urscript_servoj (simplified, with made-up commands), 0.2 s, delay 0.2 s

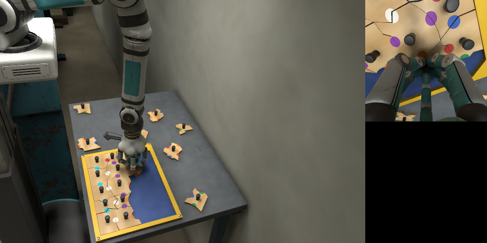R joints 26 67 117 3 -4 -36, 378 -153 876, 0 0 -100, 99 12 0, 15, tips 0 -15 146, 15 -5 145, 9 13 145, -9 12 145, -14 -5 145. Torso joints 966. Base. Camera 219 -977 1751, 31 73 -62, 94 -32 9
servoj([0.4464, 1.1714, 2.0370, 0.0504, -0.0653, -0.6217])
rq_move(232)
set_thumb([0.000, -0.015, 0.146])
set_index([0.015, -0.005, 0.145])
set_middle([0.009, 0.013, 0.145])
set_ring([-0.009, 0.012, 0.145])
set_little([-0.014, -0.005, 0.145])
set_torso([0.966])
set_base([0.000, 0.000, 0.0000])

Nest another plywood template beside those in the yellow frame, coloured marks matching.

servoj([0.3829, 1.0735, 2.1064, 0.0653, -0.0444, -0.5645])
rq_move(211)
set_thumb([0.000, -0.022, 0.147])
set_index([0.020, -0.007, 0.146])
set_middle([0.013, 0.018, 0.146])
set_ring([-0.013, 0.017, 0.146])
set_little([-0.020, -0.007, 0.146])
